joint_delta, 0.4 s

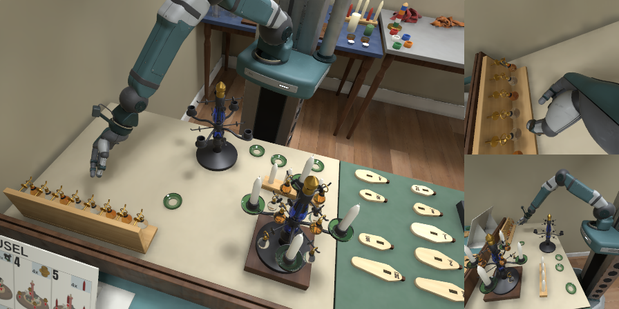R joints 20 52 89 1 108, 734 -214 110, 80 32 -51, -10 -77 -63, 23, tips 15 20 124, 15 73 125, 6 43 74. Torso joints 651. Base. Camera 1024 338 785, -62 -29 -73, -49 87 8

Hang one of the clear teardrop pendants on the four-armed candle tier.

R538624294550515499t500500500i500500500m500500500
